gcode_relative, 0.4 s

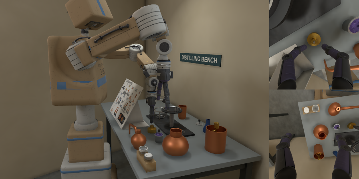R 362 -247 285, 0 0 -100, 0 100 0, 126, tips 0 -74 146, 0 74 147. L 391 80 83, 0 0 -100, -29 -96 0, 43, tips 0 30 146, 0 -29 147. Base. Camera 115 -1105 525, 14 97 -21, 99 -14 -1

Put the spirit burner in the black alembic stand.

T2 G91 G1 X0.8 Y0.3 Z-29.1 A0.1 B0.1 C0.0 S27.8
T2 M100 (thumb) 0.0 -3.8 0.0
T2 M100 (index) 0.0 4.4 0.0
